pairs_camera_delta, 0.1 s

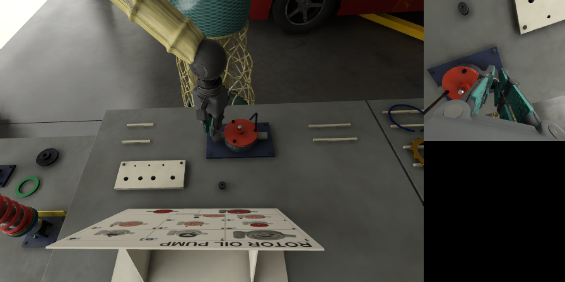R 2 -46 692, 5 58 81, -82 -44 36, 12. Base. Camera 632, -6 -59 -81

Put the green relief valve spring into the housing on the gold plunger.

position x=+0 y=+0 z=+0 rotation rx=+0.1 ry=+0.3 rz=+0.4 grip=+26 | base forward=+0 left=+0 turn_left=+0.0
